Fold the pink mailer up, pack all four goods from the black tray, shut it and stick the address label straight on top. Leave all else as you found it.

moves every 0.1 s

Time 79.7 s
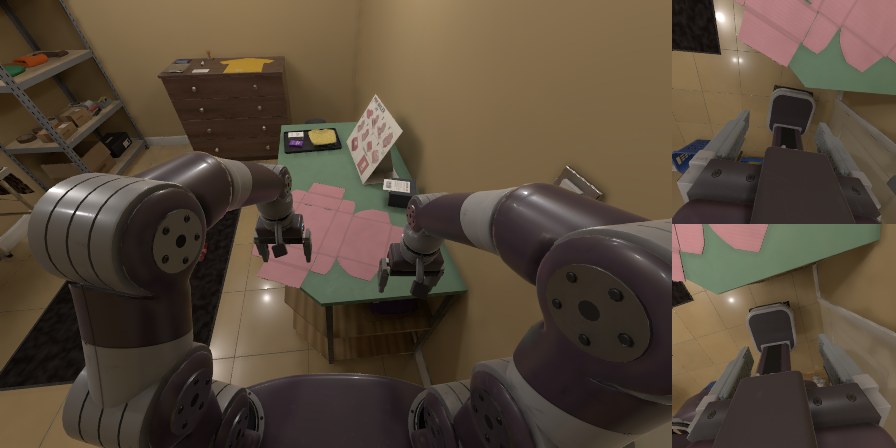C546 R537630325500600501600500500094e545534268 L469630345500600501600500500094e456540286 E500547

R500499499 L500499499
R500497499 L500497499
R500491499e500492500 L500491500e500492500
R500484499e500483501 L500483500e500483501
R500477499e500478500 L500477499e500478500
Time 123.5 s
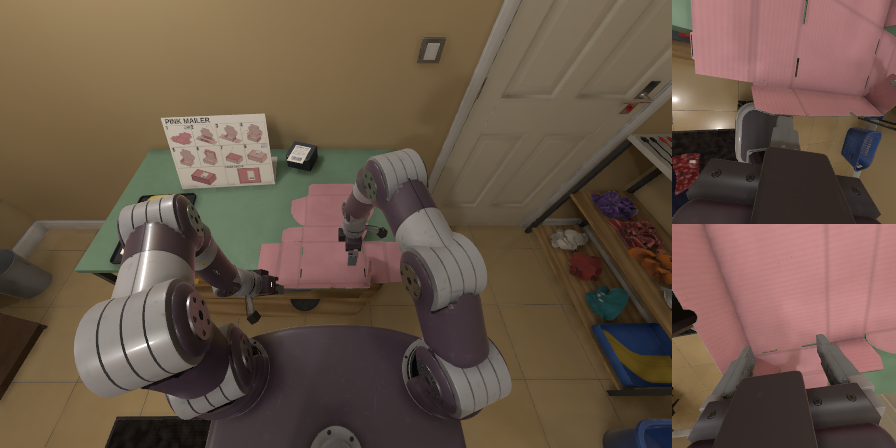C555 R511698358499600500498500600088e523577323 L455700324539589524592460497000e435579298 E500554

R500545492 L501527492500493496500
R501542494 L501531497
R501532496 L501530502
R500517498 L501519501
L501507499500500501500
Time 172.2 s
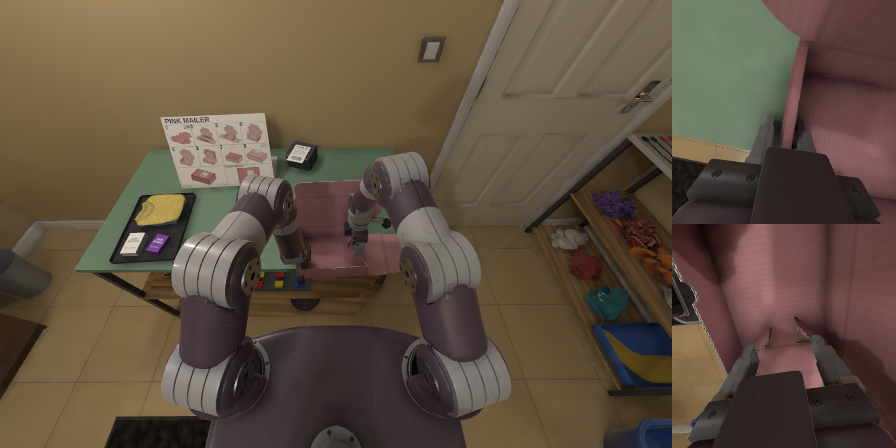C555 R516699368499600501489498599077e526582328 L465712365494589545600504506027e466592324 E500554

L499500500502500506500
hold
hold
L499501499500500501472
hold
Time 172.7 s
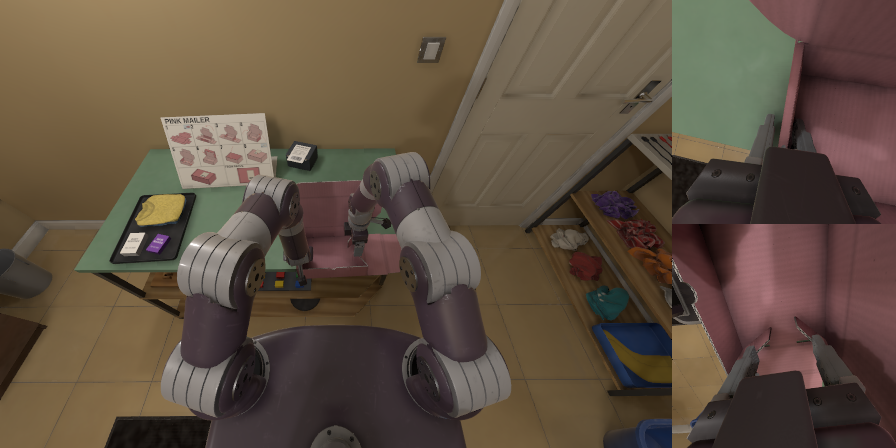C555 R516699368499600502489498599077e527582328 L465711365488588547599511506017e469592324 E500554

hold
L499502499
hold
hold
L498502499500499504500
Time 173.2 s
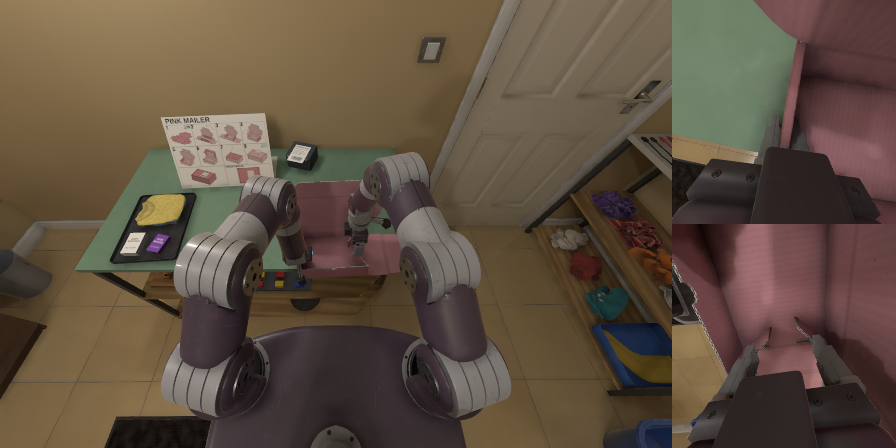C555 R516699368499600502489498599078e527582328 L465711365492588547600506505014e467592324 E500554

L498502499500499502500
L498502499500500500500
L498502499501500498500
L498502499500499498500
L498502499500499499500
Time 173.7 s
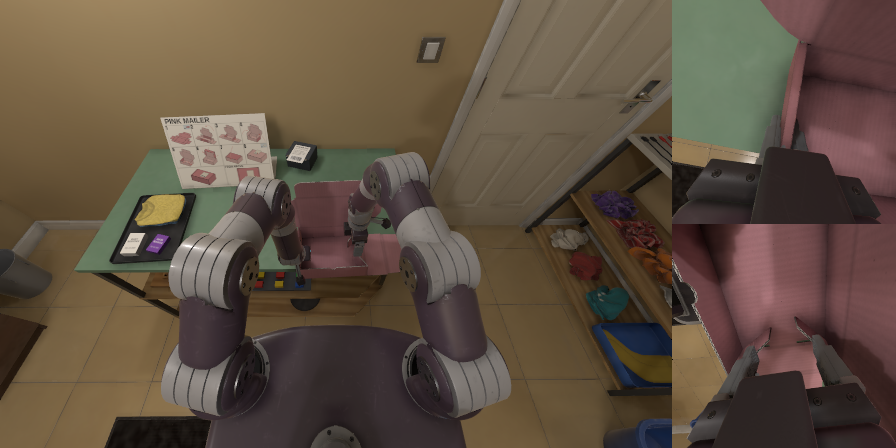C555 R516699368499600502489498599078e526582328 L465711365497588547600500505012e464592324 E500554

L497502499500500500500
hold
hold
L498502498500500500508
L498505498
L497507498
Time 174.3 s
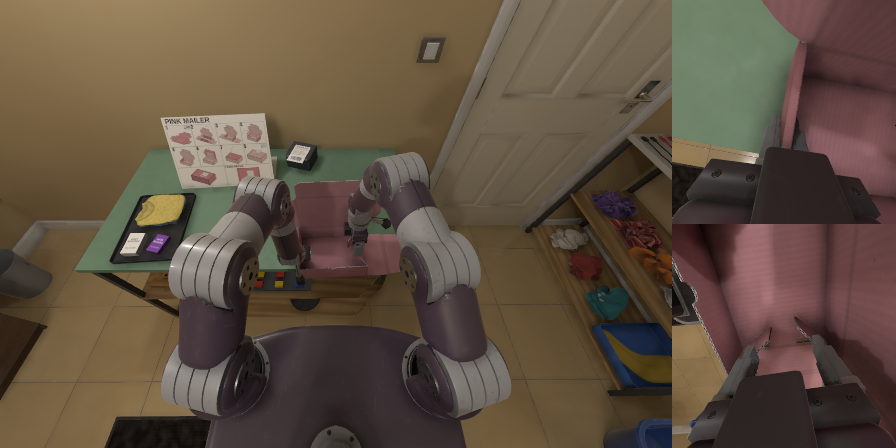C555 R516699368499600502489498599077e526582328 L465712366498588547600500505013e464592324 E500554

L497510498500500500508
L497513498
L497513498500500501508
L497513498500500500500
L497513499
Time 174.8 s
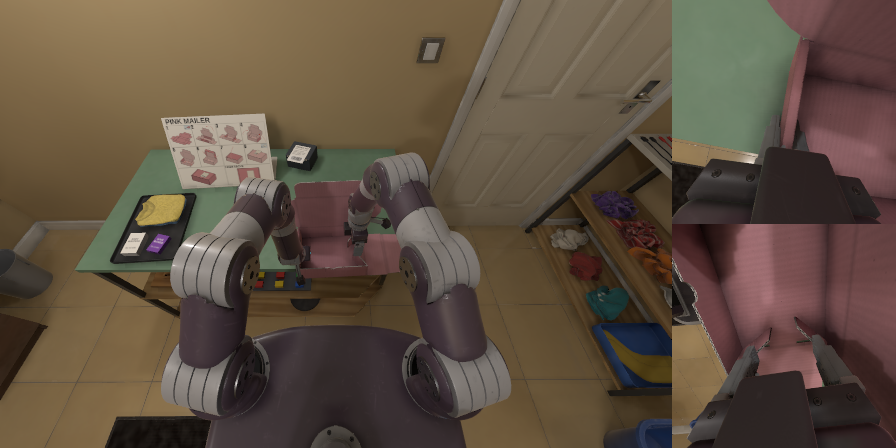C555 R516699369499600502489498599077e526583329 L465713366497588547600500506014e464593325 E500554

L497513499
L497513499
hold
L497514499
hold
hold
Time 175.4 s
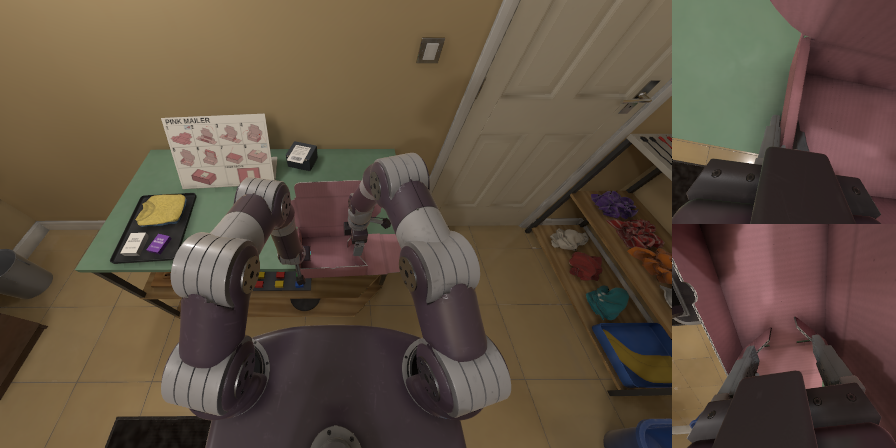C555 R516699369499600502489498599077e526583329 L465713366498589546600500506013e464594326 E500554

hold
hold
L497514500
hold
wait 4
L498508498503500501514
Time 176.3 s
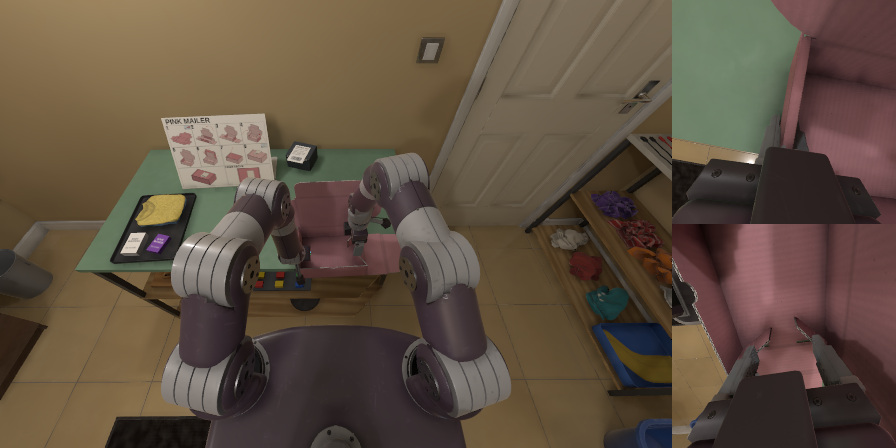C555 R516699369499600502489498599077e526583329 L465713366498589545600500506013e464594326 E500554

L498503497
L498499498503500503500
L498496500503500505500
L499496500503500507500
L499498500502500508500
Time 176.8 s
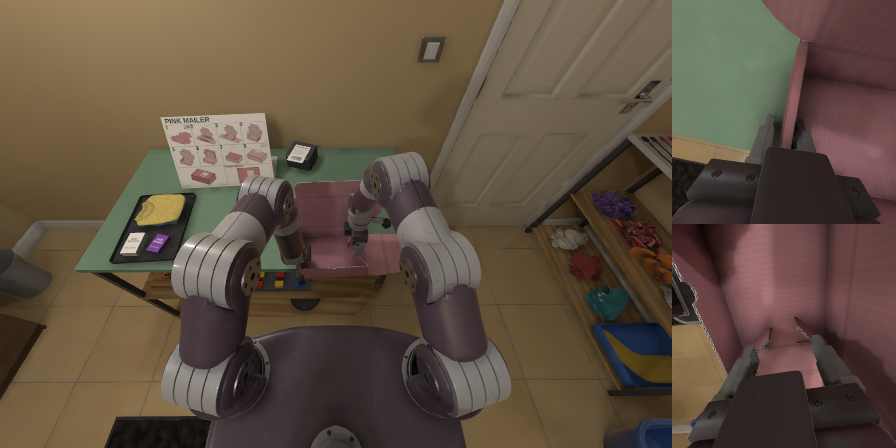C555 R516699368499600502489498599077e527582328 L465711365492588546600506506027e467592324 E500554

L499501499501500506500
hold
hold
hold
L499501500499500500472
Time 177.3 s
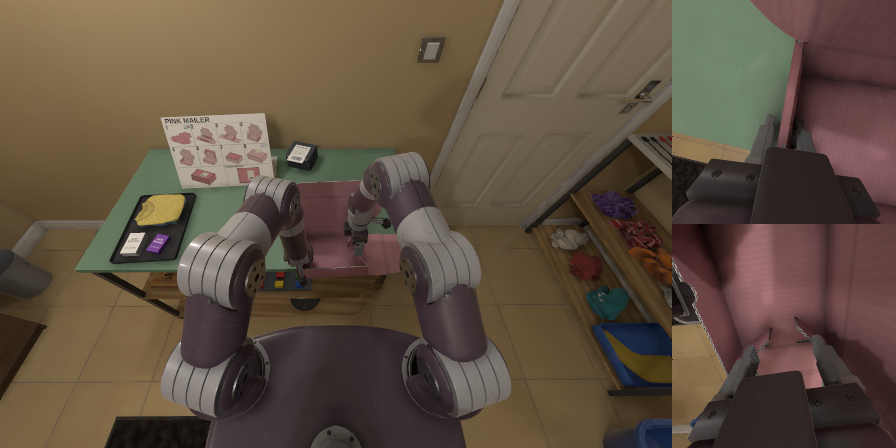C555 R516699368499600502489498599077e527582328 L465711365488587547599511506027e469592324 E500554

L500500500
hold
hold
L499502500499499501500
L499501500499499499500
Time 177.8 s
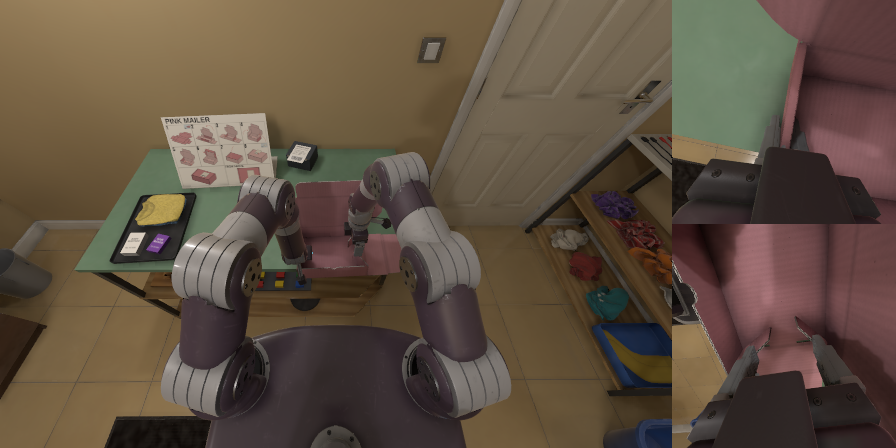C555 R516699368499600502489498599078e527582328 L466711365493588546600505506014e467592324 E500554

L499501500500500498500
L498501500500499498500
L498501499500499499500
hold
hold
L498501499500499501508
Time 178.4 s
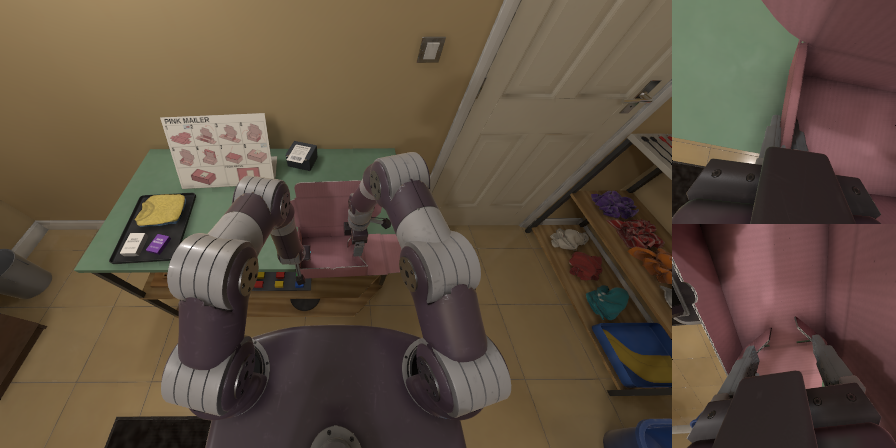C555 R516699368499600501489498599077e526582328 L465711365497589546600500505012e464592323 E500554

L498503499
L498506499
L498509499
L498511499500500500508
L498512499
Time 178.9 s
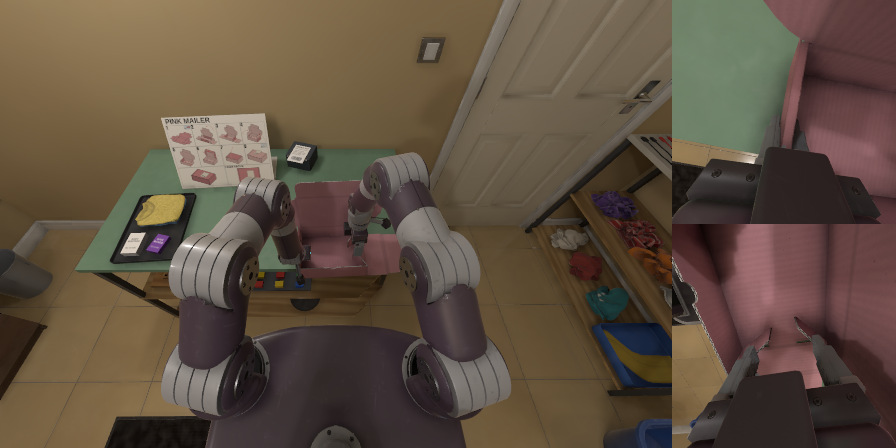C555 R516699369499600502489498599077e526583328 L465712366498589546600500505013e464593324 E500554

L498512499500499501508
L498513499
hold
L498513500
hold
L498513500
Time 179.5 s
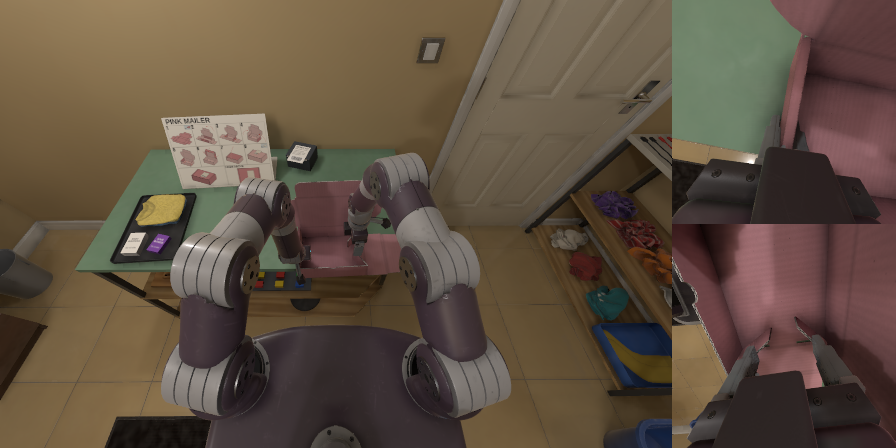C555 R516699369499600502489498599077e526583329 L465713366497589545600500506013e464594325 E500554

L498513500502500501500
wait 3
L498513500
hold
hold
L498514500
hold
hold
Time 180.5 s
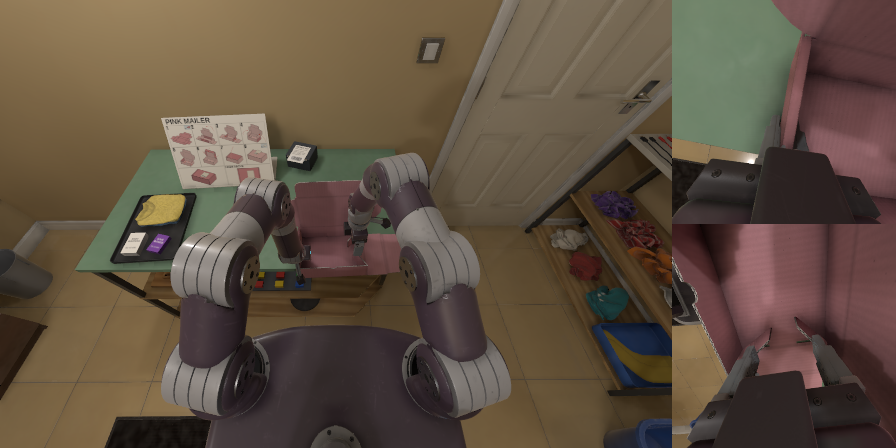C555 R516699369499600502489498599077e526583329 L465713366497590544600500506013e464594326 E500554

hold
L498508499503500501514
L498502498
R501509496 L498498499504500503500
L498495500504500505500
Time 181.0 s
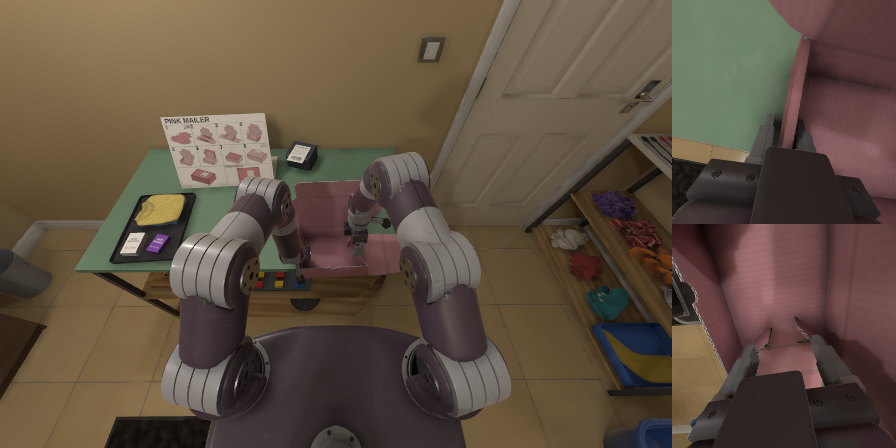C555 R516699368499600501489498599077e527582328 L465712365495589545600502506027e465593324 E500554

L499496500503500507500
L499498500502500508500
L499501499501500506500
hold
hold
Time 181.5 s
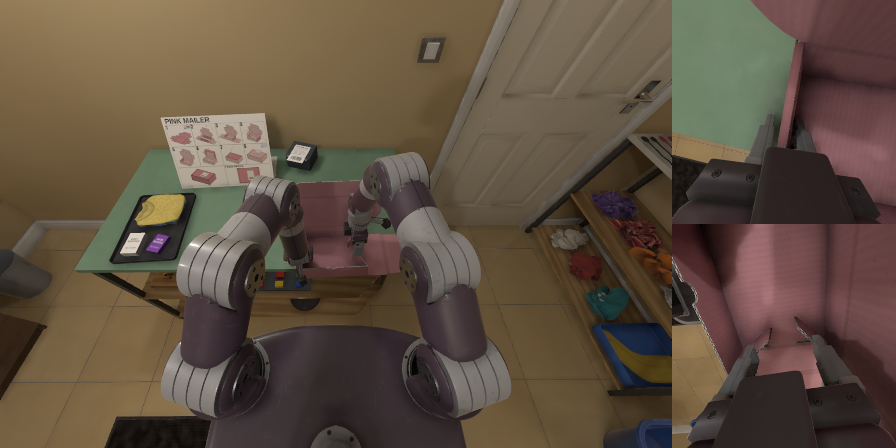C555 R516699368499600501489498599077e526582328 L465711365488587547599511506027e469592324 E500554

hold
L499501498500500500472
hold
L500501499
hold
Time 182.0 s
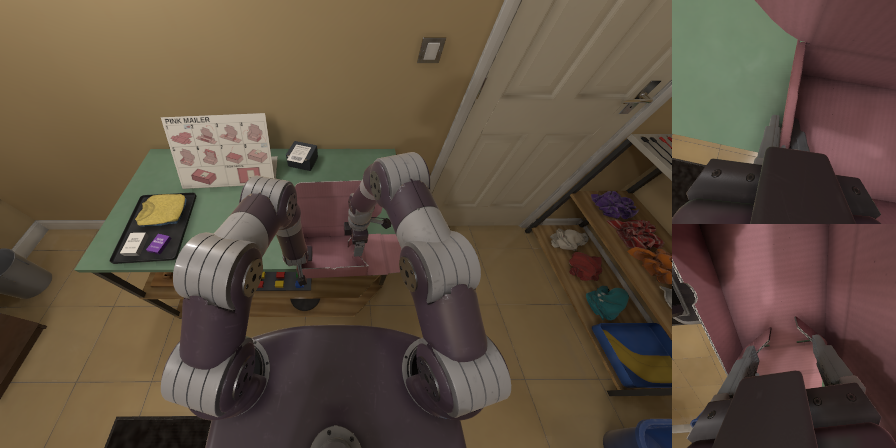C555 R516699368499600502489498599078e527582328 L466711365491588547600507505014e468592324 E500554

hold
hold
L498502499499499504500
L498502499500499501500
L499502499500499499500
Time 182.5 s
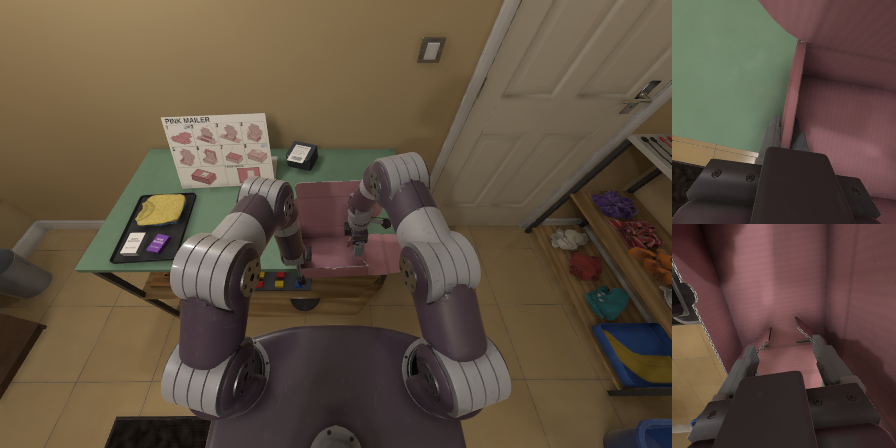C555 R516699368499600502489498599078e527582328 L466711365495588547600503505013e466592323 E500554

L498502499500499498500
L498501499500499499500
hold
hold
hold
L498503499500500501508
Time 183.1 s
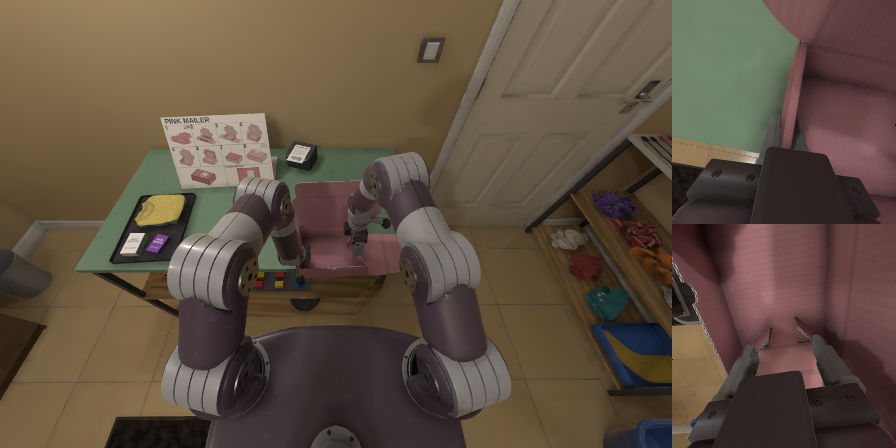C555 R516699368499600502489498599077e526582328 L465711365497588548600500506012e464592323 E500554

L497506499
L497508499
L497511499500499500508
L497513499
L497513499499500501508
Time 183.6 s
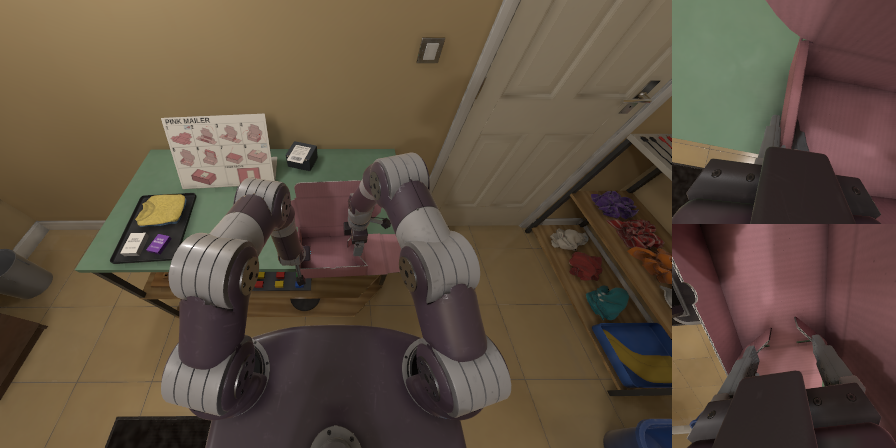C555 R516699369499600502489498599077e526583329 L465712366497588547600500506013e464593324 E500554

L497513499
hold
L497512500
L497513500
L497513500
L497513500
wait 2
L497513500
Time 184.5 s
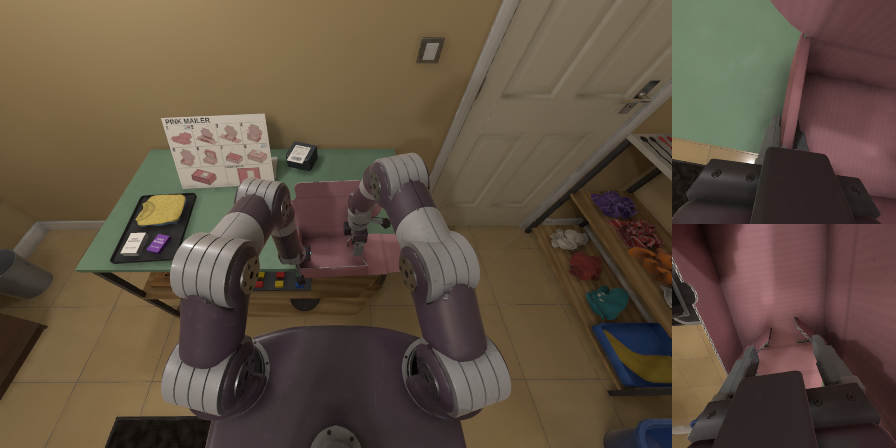C555 R516699369499600502489498599077e526583329 L465713366497589545600500506013e464594325 E500554

hold
hold
L497514500
hold
hold
L497513501
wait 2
R501507496 L498507499
R501505496 L498502498
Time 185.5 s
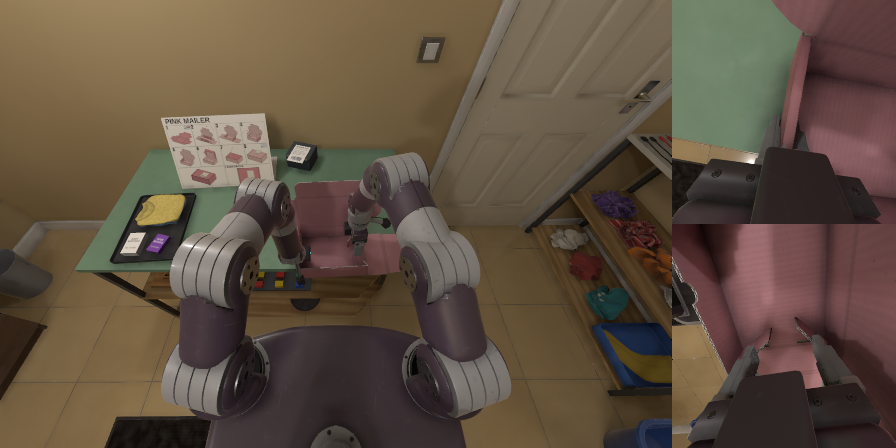C555 R516699368499600501489499599077e526583328 L465713365497589545600500506014e464593324 E500554

R501504496 L498501497
hold
hold
hold
L498505498
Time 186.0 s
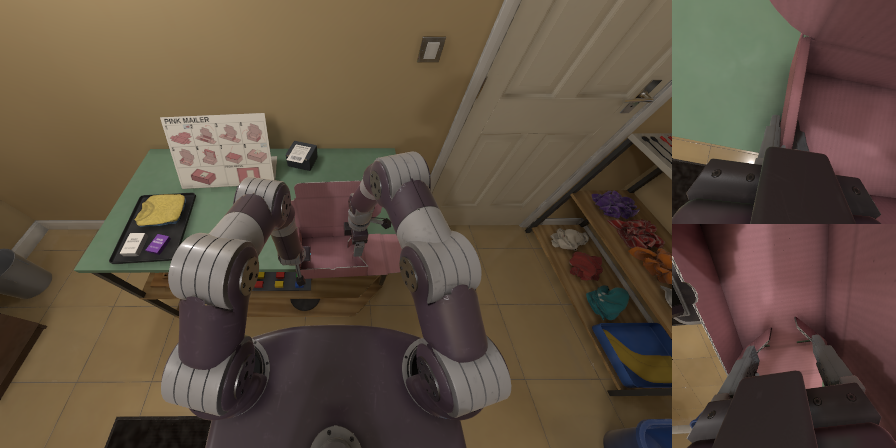C555 R516699368499600501489498599077e526582327 L465713364497589545600500506013e464593323 E500554

L498508498
L498511498
L498513498
L498514498
hold
hold
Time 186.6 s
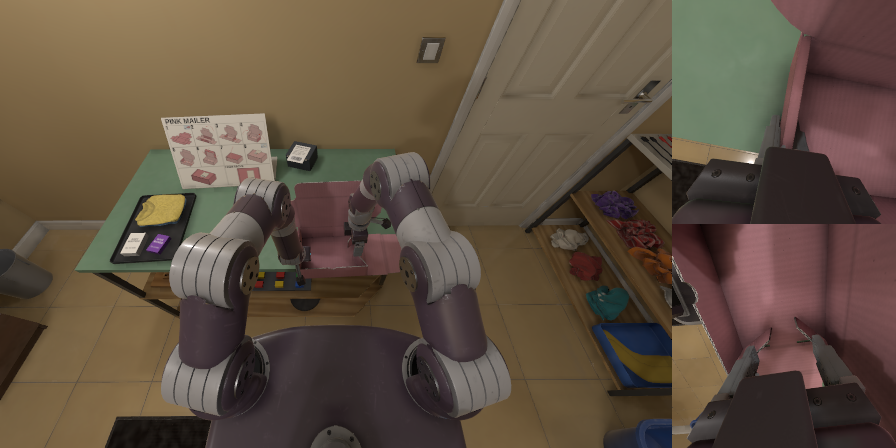C555 R516699368499600502489498599077e526582328 L465713365497589545600500506013e464593324 E500554

L498514498
hold
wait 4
R501504497499500504500
R501504497499500508500
R501505497498500510500
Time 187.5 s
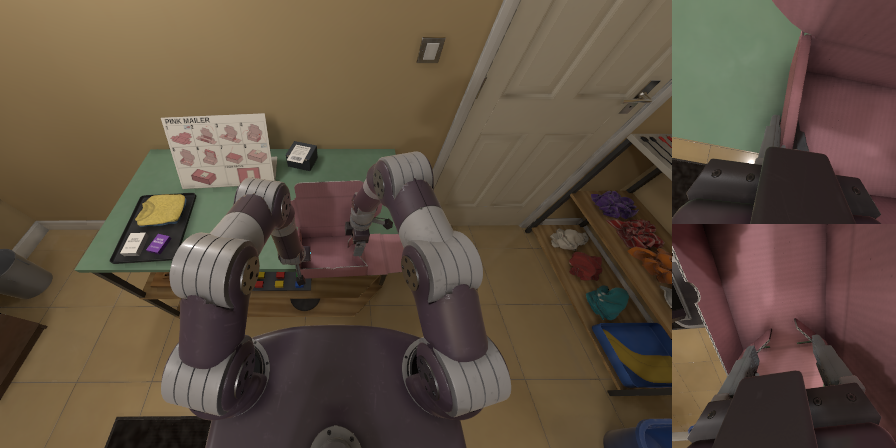C555 R516699368493600501489498599077e528582329 L465713365498589545600500506013e464594325 E500554

R500505497498500510500
R500504497499500510500
R500504497499500510500
hold
R500505498499500502500
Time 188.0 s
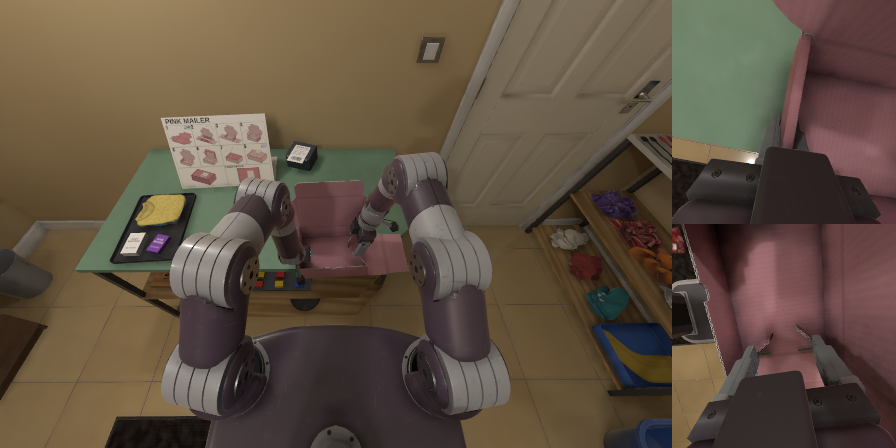C555 R516699368477597500490498599077e534583330 L465713365498590544600500506013e464594325 E500554

hold
hold
L499501500500500500500
hold
hold
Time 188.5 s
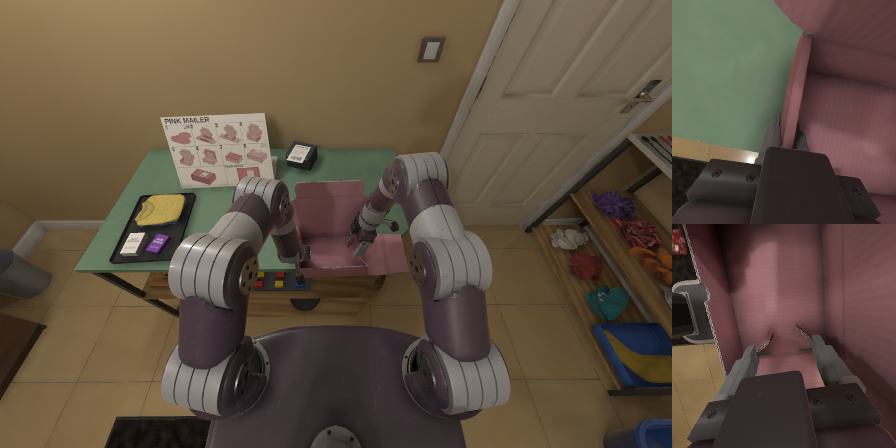C555 R516698368477597499490498599078e535582329 L466713365498590543600500505014e464593324 E500554

hold
L500500498500500500500
hold
hold
hold
hold
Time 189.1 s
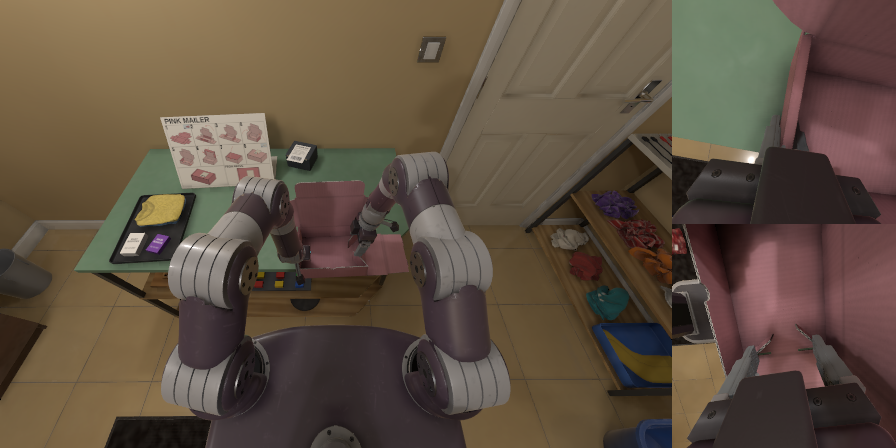C555 R516699368477597499490498599077e535582329 L466713364498591542600499505013e464592323 E500554

L500500499500500500500
hold
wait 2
L499503499502500500510
L498510498504499501505
L497514497505499502500
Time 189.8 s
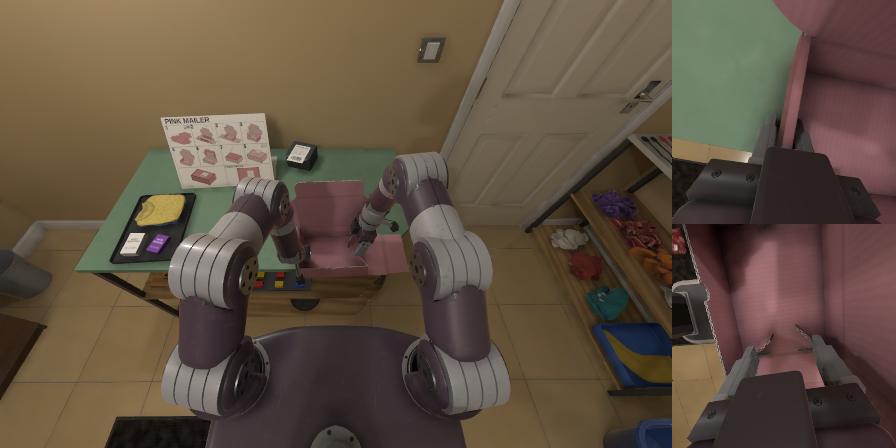C555 R516699368477597500490498599077e535583329 L466713365498590545600499505021e464593324 E500554

L497514496
R500505497 L496514496
L496514496
L495514496
L495515496
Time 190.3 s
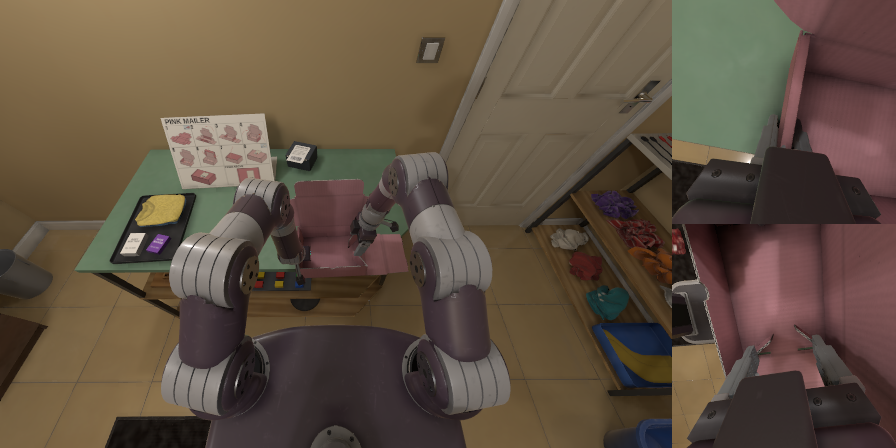C555 R516699369477597500490498599077e534583330 L465713366498589545600500505019e463594324 E500554

hold
hold
L496516496
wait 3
L495515496
L494514496504499504500
L493513496504499505500
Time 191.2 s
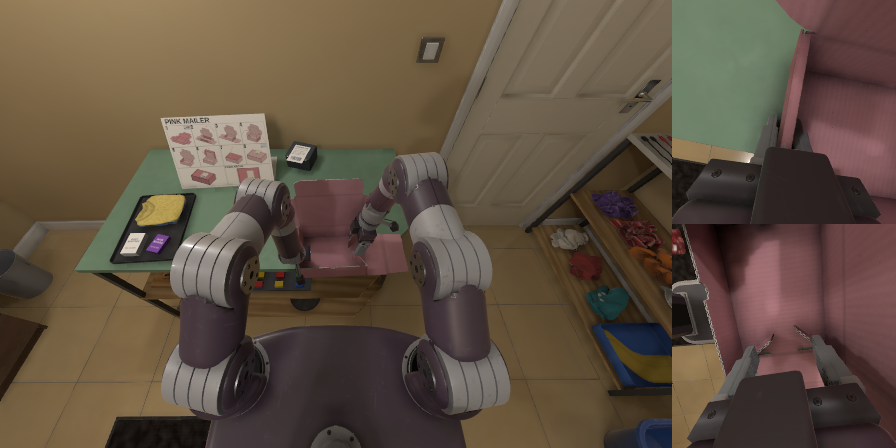C555 R516699369477597500490498599077e534583330 L465714365497590544600501505020e463594325 E500554

L492513496504499506500
L491513496504499507500
L491514496504499507500
L491514496504499506500
L491514496504499506500
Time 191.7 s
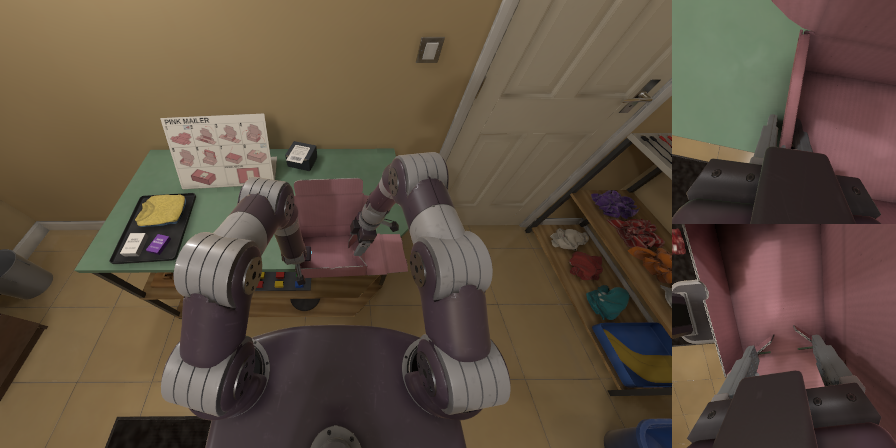C555 R516699369477597500490497599077e534583330 L464713365491589544600507505020e465594325 E500554

L491514496504499506500
L491514496503499506500
L490514496503499506500
L490513496504499506500
L490513496504499505500
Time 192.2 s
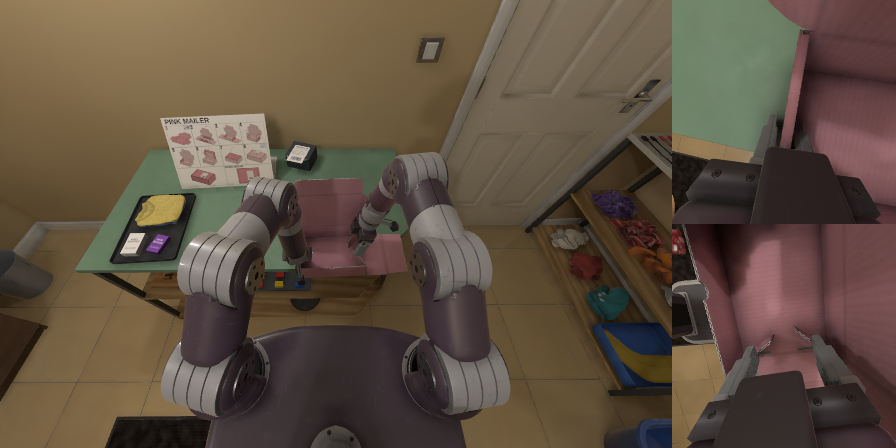C555 R515698368477597500490498599077e534583329 L463713365487589544599512505021e466594325 E500554

hold
L491514496
hold
hold
L491515497
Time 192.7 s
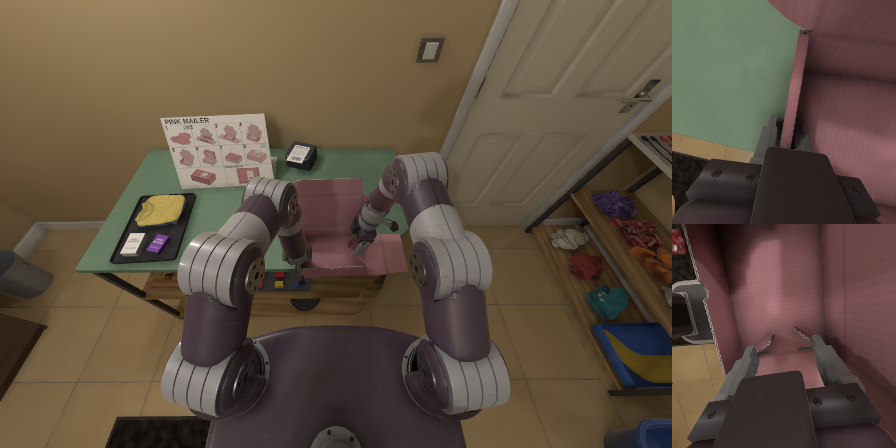C555 R515699368477597500490498599077e534583330 L463714365487589544599512505021e466594325 E500554

hold
L492516497504499503500
hold
L492517497
hold
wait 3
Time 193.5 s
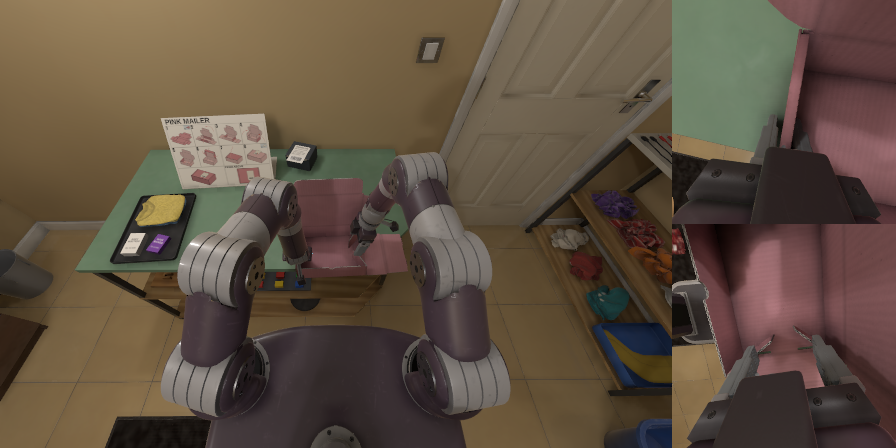C555 R516699369477597500490497599077e534583330 L463714366488589544599511505020e466594326 E500554

hold
hold
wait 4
R500504495499500499500 L493517497504499502480
R508494490501504494500 L495514496503499498500
R516485485503507488500 L496512495502499495500
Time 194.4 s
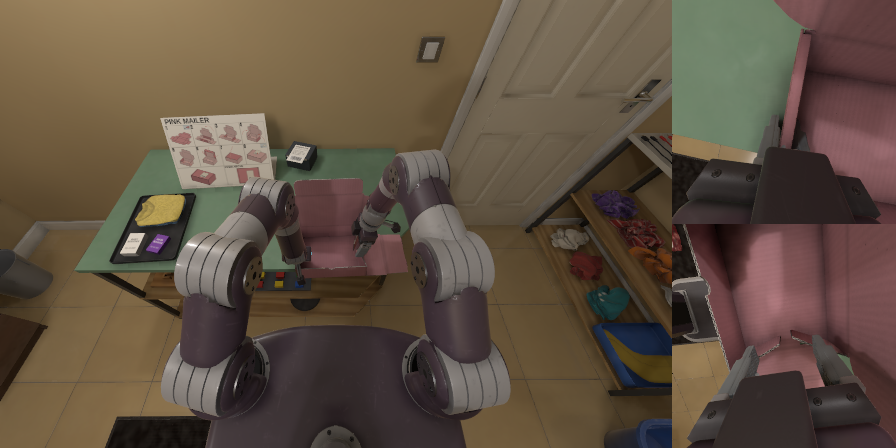C555 R518697366482598502494497600078e534581328 L464714365492590544600506506015e465594324 E500554

R515486488505509489500 L496510495501500496500
R510494491505510492500 L496509495501501498500
R508499493504510493500 L496508495501501499500
R508500493505511494500 L498507495501501499500
R510501490505514498500
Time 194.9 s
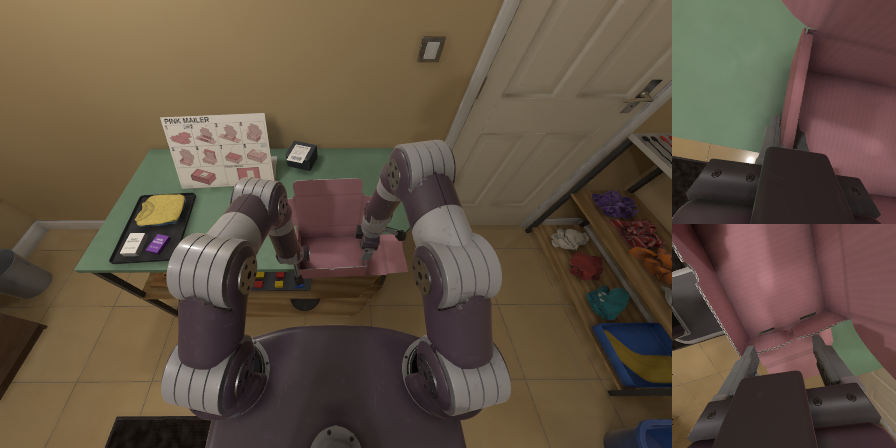C555 R525694361496599513512488599078e532572323 L464714364499590543600499506013e462593323 E500554

R512501487505517501500
R512501487505516502500 L498507492
R510501488504513502500 L498507489501502500500
R509502488503511502500 L498507488
R511501488504513503500 L499507487500502500500
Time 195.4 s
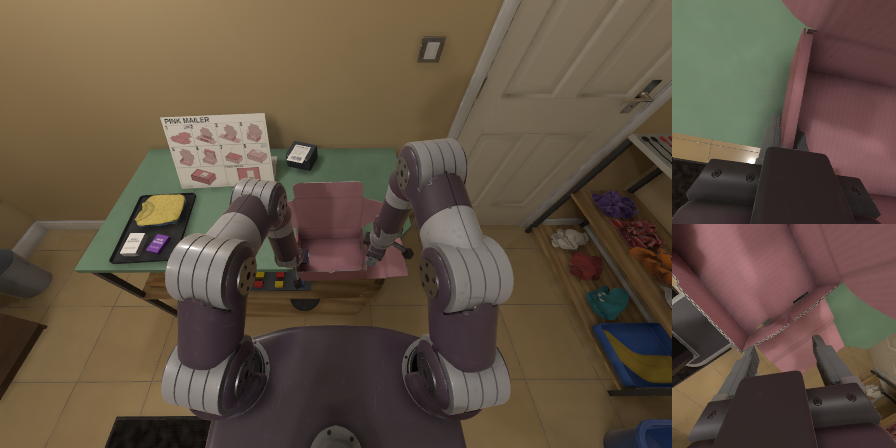C555 R531694356497598522537481591078e535570321 L464714362499590544600499504013e463593323 E500554

R513501486505516504500 L499507486500503500500
R513502484504518504500 L499507488
R512503483504518504500
R510505482505517504500 L499507494
R508506481505517505500
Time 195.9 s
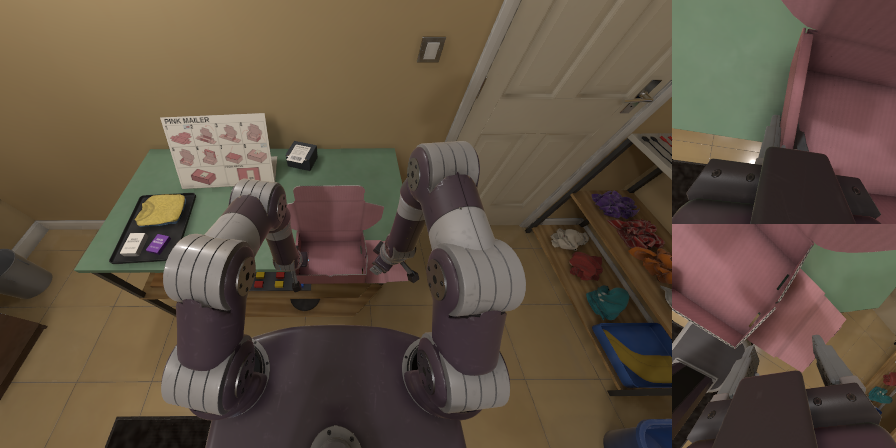C555 R537695348497595531566478572078e539570320 L464714360500590544600499502013e462593322 E500554

R505508479506517506500
R502509478507517507500
R500510476507516507500
R499511476507516508500
R499511476507516509500
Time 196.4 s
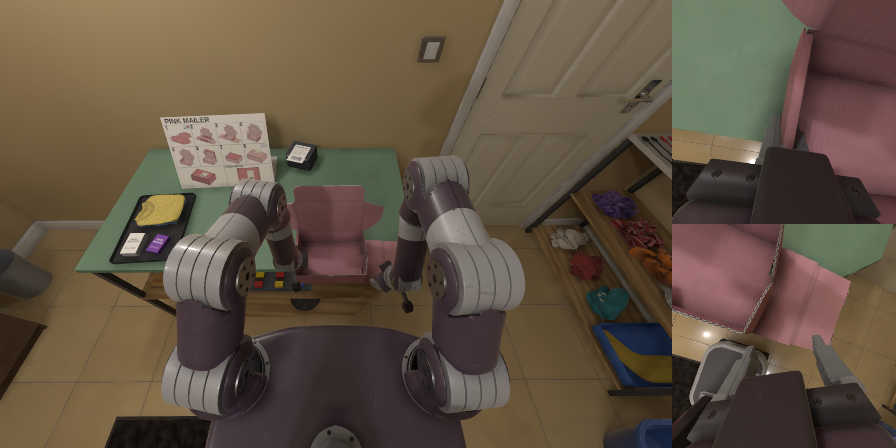C555 R538699336495590544587482546078e539578321 L464714360500590544600499502013e462593322 E500554

R499511477507516510500
R499511484504513511500
R498511493500509514500
R499511498497507515500
R500511500497507516500
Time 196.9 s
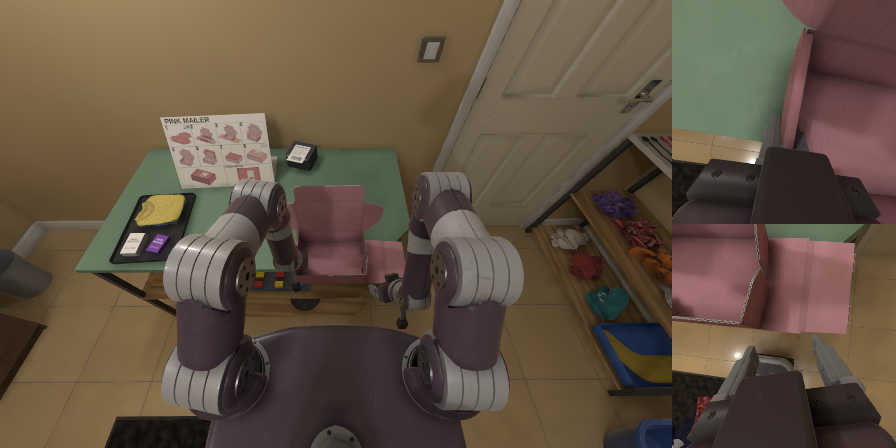C555 R538705331484587547596503526078e546589324 L464714360500590544600499501013e462593322 E500554

R500510500497507516500
R499510499497507516500
R499509499497507516500
R499509500498507516500
R500509500498507516500
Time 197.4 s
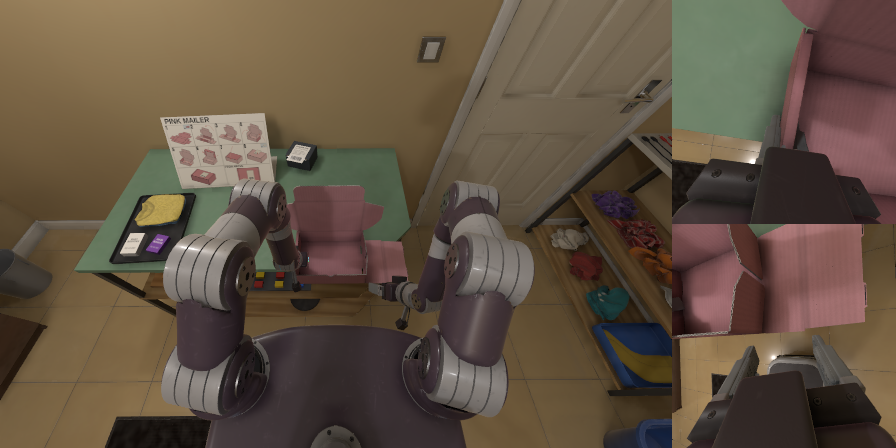C555 R537709332466582546594533512078e562596324 L464714360500590544600499501013e462593322 E500554

R500509500497507516500
R500509500497507516500
R500509500498507515500
R500506499498505510500
R500503498499502504500
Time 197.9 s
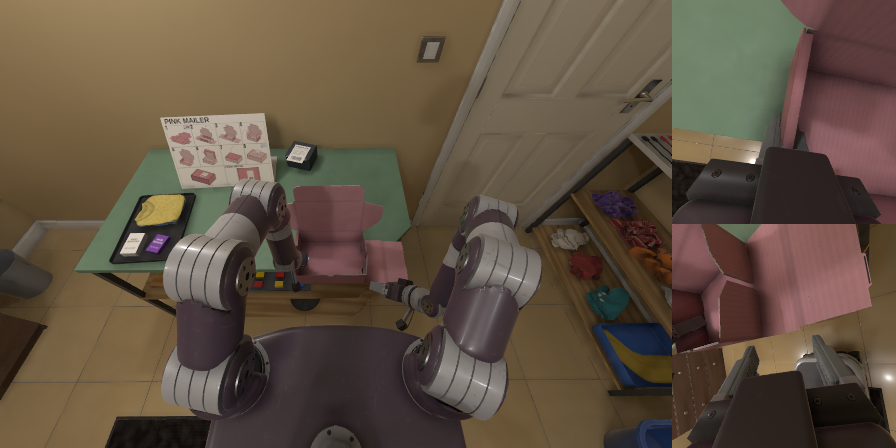C555 R538713332452574547584554501078e575605322 L464714359500590544600499501013e462593322 E500554

hold
R499501499
R499502499501500500460
R501515500505502501460
R502532500509505502460
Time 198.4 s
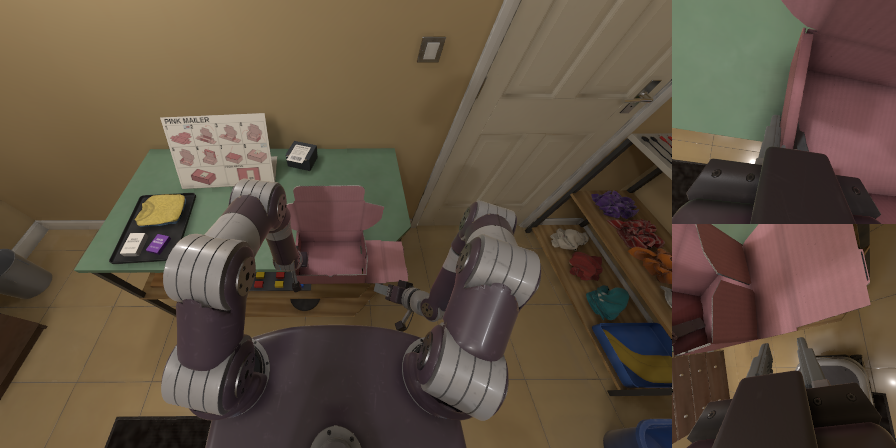C555 R538717333452571552583555501026e577609322 L464714360500590544600499501013e462593322 E500554

R502537505508504501463
R501532510504502500500
R500520513
R500509512
R500500509
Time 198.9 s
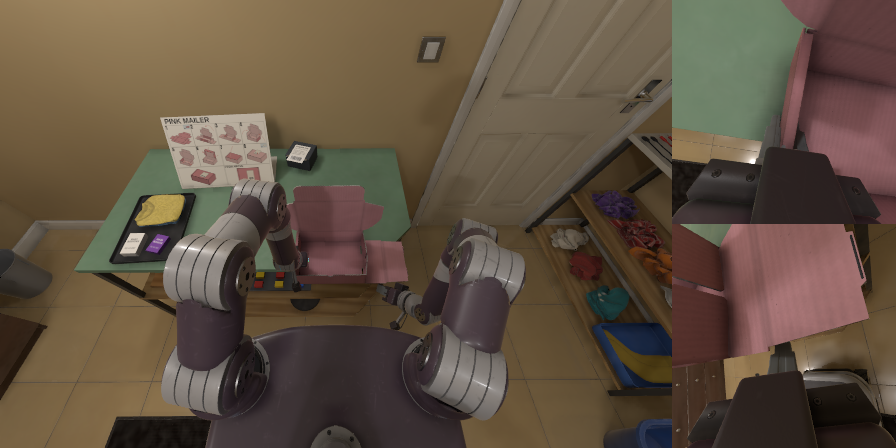C555 R538729339453567557583556502000e575624322 L464714359500590544600499501013e462593322 E500554

R500495505
R503489501
R506484500
R506479499499500501500
R504475499498499502500
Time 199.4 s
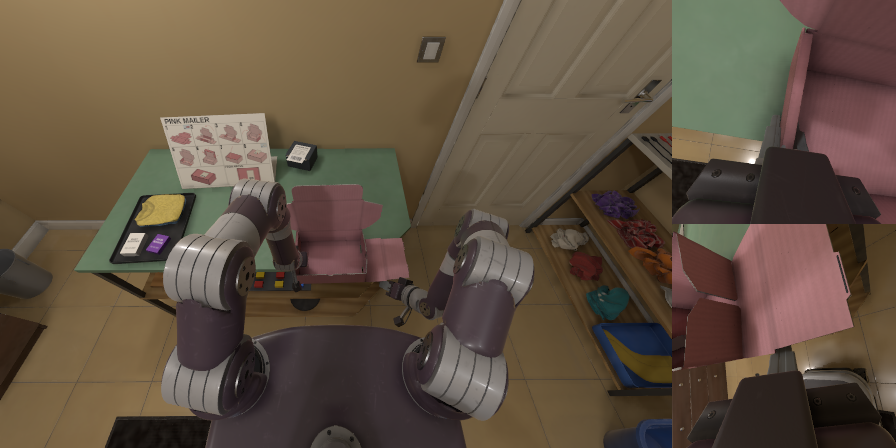C555 R540720340453568556583556501000e577616322 L464714360500590544600499503013e462593322 E500554

R500470500497497503500
R496466501496496504500
R490464501494496505500
R486465501494495505500
R488476500496496503500
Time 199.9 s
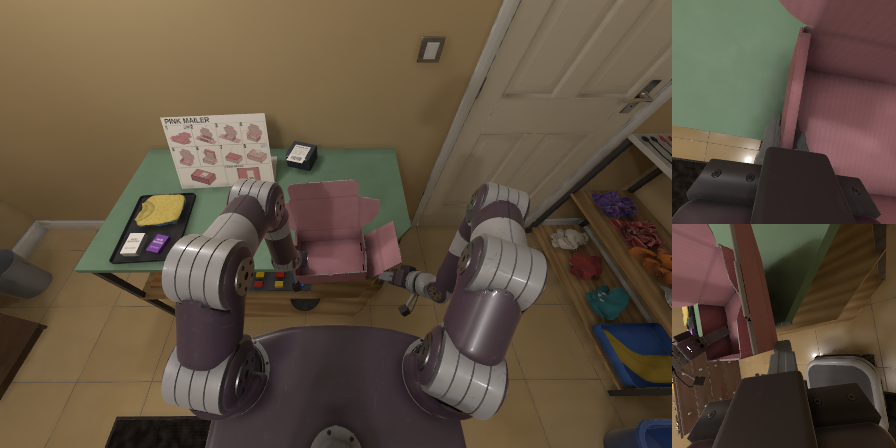C555 R537703340445570546579562501000e575596323 L464714359502590543600497503013e461593323 E500554

R494490499
R498498500500499501500
hold
R499500499
R498499499500500501540
